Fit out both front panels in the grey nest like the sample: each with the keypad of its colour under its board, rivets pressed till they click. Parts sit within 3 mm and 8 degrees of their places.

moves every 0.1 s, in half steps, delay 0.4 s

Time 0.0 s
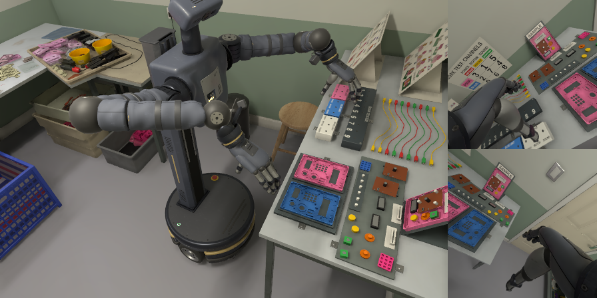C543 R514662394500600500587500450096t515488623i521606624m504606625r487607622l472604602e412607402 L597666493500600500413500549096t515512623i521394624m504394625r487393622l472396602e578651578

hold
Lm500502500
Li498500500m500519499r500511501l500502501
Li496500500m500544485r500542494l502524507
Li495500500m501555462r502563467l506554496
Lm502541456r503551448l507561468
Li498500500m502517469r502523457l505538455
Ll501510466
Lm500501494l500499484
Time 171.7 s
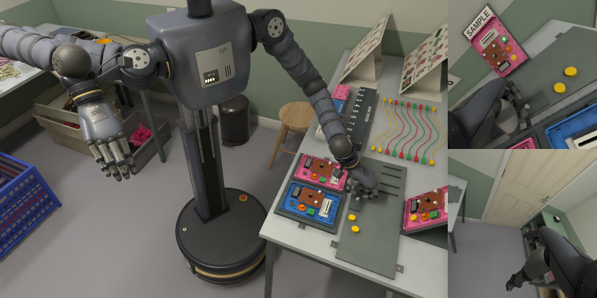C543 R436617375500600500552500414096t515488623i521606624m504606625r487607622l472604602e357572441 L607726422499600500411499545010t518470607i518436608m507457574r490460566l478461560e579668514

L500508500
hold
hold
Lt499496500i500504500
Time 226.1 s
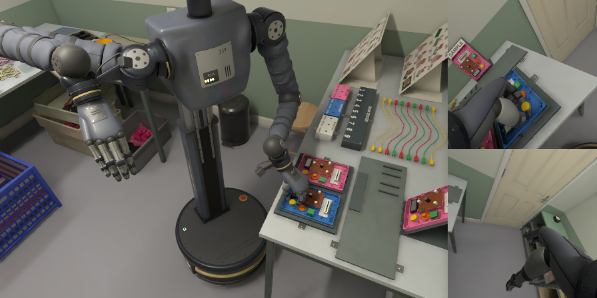C543 R436617375500600500552500414096t515488623i521606624m504606625r487607622l472604602e357572441 L548726420499600500425499566009t516471624i515437625m507456570r490459561l478460555e556680513

Lt500501500i500499500
Lt500502500i500498500
Lt500503500i500496500
Lt500503500
Lt500502500
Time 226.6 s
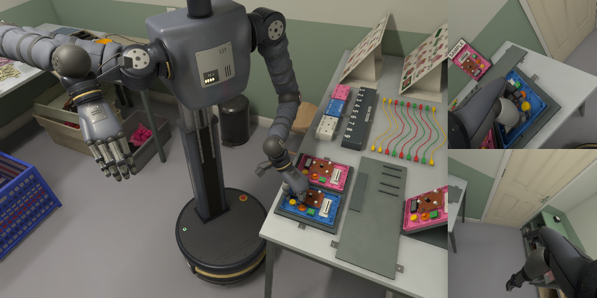C543 R436617375500600500552500414096t515488623i521606624m504606625r487607622l472604602e357572441 L548726420500600500425500566010t515471625i515437626m507456570r490459561l478460555e556680513

Li499497500
Li499497500
L500496500e508498498
L500486500i500499500m500500501r500500501l500500501
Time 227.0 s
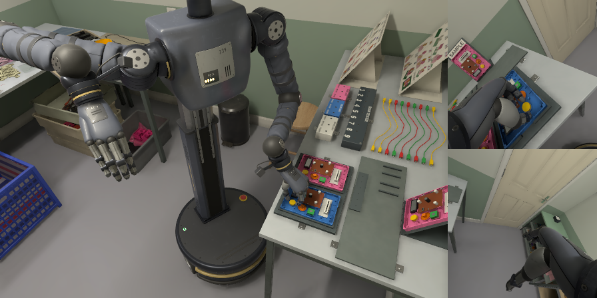C543 R436617375500600500552500414096t515488623i521606624m504606625r487607622l472604602e357572441 L548725420500600500425500566015t515475625i515434625m507456570r490459561l478460555e556680513

L500474500m500500502r500500502
L501466502i500501500l500500502
L500470500i500501500m500500502r500500502
L500480500m500500502r500500502
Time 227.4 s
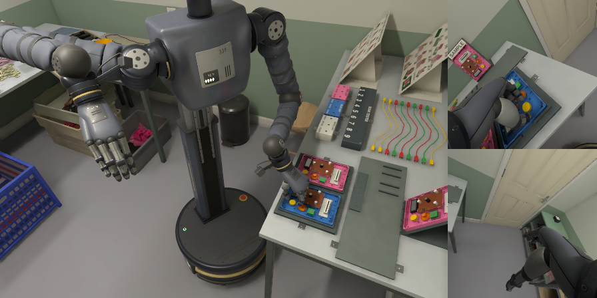C543 R436617375500600500552500414096t515488623i521606624m504606625r487607622l472604602e357572441 L548725420500600500425500566016t515475625i515431625m507456570r490459561l478460556e557680513

L500490500t500499500m500500502r500500502l500500501
Lm499500502r500500502
hold
Ll501501501
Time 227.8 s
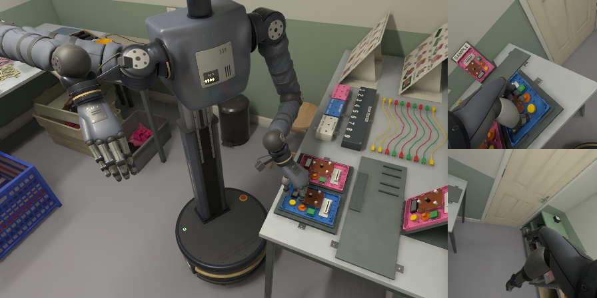C543 R436617375500600500552500414096t515488623i521606624m504606625r487607622l472604602e357572441 L548718420500600500425500566016t515475625i515432625m507457572r490460564l478460558e558680512

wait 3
L502488501500498500500t500509500i500492500
L509476503500496500500t500517500i500484500
L526466511500494500500t500524500i500477500
L544460522500492500500t500519500i500482500
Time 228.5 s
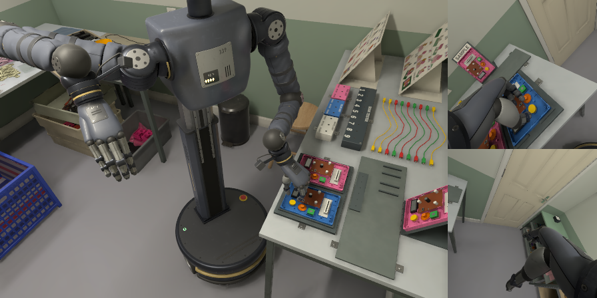C543 R436617375500600500552500414096t515488623i521606624m504606625r487607622l472604602e357572441 L548718420500600500425500566015t515474625i515432625m506457574r490460566l479461559e558680512

L562454532500490500500e538482524
L572454537500488500500e546476528
L578454539500488500500
L578454539500488500500
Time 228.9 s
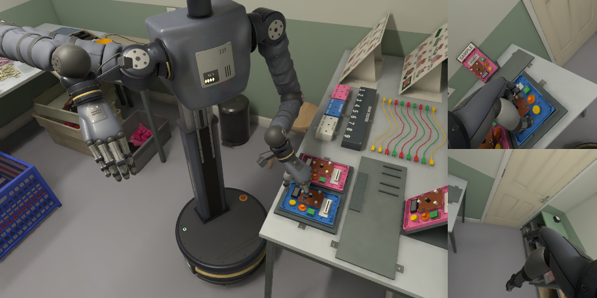C543 R436617375500600500552500414096t515488623i521606624m504606625r487607622l472604602e357572441 L551713421500600500423500564038t515489625i515416626m506457574r490460566l479461559e559680513

L578452539500488500500
L576452540500488500500
L578454539502488499500
L575456536502488499500
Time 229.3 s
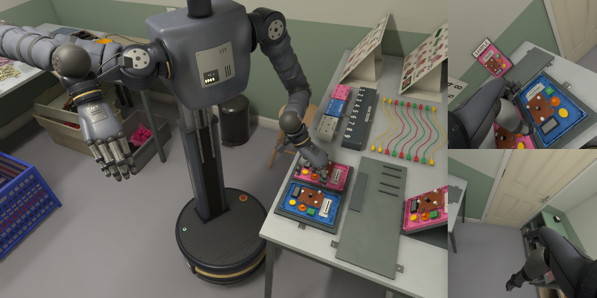C543 R436617375500600500552500414096t515488623i521606624m504606625r487607622l472604602e357572441 L568702430500600500417500556054t515501625i515406626m506457574r490460566l479461559e570673521

L559466529500490500500e530472523
L537478518499494498500
L517488509
hold
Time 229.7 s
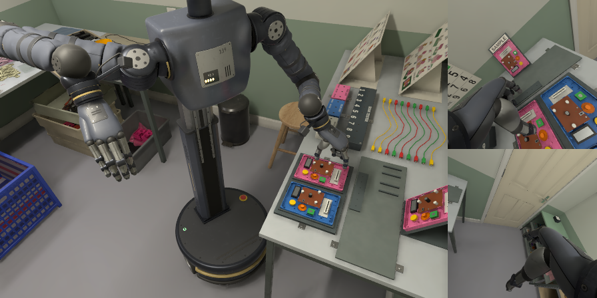C543 R436617375500600500552500414096t515488623i521606624m504606625r487607622l472604602e357572441 L585692438500600500412500548054t515501625i515406626m506457574r490460566l479461559e577667527

hold
hold
hold
hold
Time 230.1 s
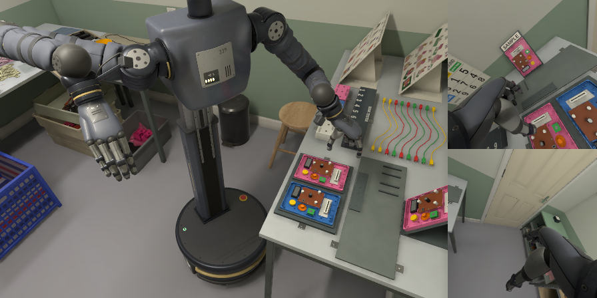C543 R436617375500600500552500414096t515488623i521606624m504606625r487607622l472604602e357572441 L592687442500600500411500545054t515501625i515406626m506457574r490460566l479461559e580664530

hold
hold
hold
hold
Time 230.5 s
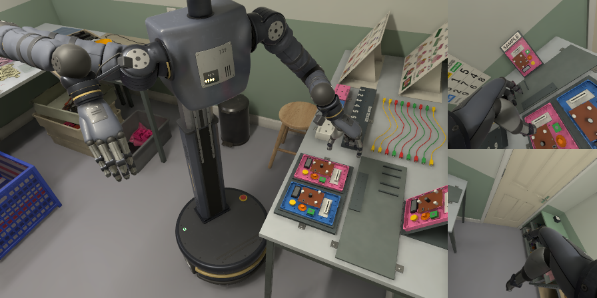C543 R436617375500600500552500414096t515488623i521606624m504606625r487607622l472604602e357572441 L592687442500600500411500545054t515501625i515406626m506457574r490460566l479461559e580664530

hold
hold
hold
hold
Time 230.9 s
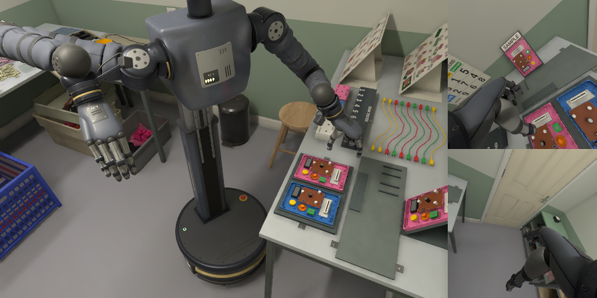C543 R436617375500600500552500414096t515488623i521606624m504606625r487607622l472604602e357572441 L592687442500600500411500545054t515501625i515406626m506457574r490460566l479461559e580664530

done
